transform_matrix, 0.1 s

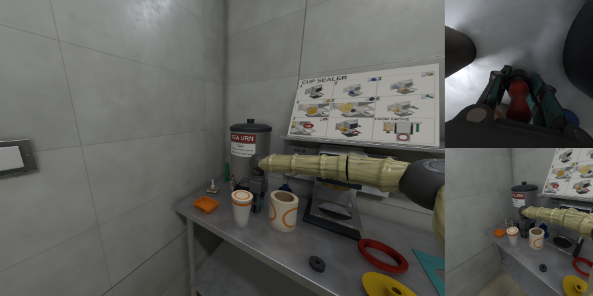R 826 -48 29, 0 0 -100, 91 -41 0, 40. Base. Camera 142 14 477, 96 16 -22, 16 -99 0
matrix: 0.407 0.913 -0.004 0.826 0.913 -0.407 -0.004 -0.048 -0.006 -0.002 -1.000 0.029; gripper: 0.040
base: 0.000 0.000 0.000

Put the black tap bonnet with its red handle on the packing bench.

matrix: 0.407 0.913 -0.004 0.826 0.913 -0.407 -0.004 -0.049 -0.006 -0.002 -1.000 0.029; gripper: 0.054
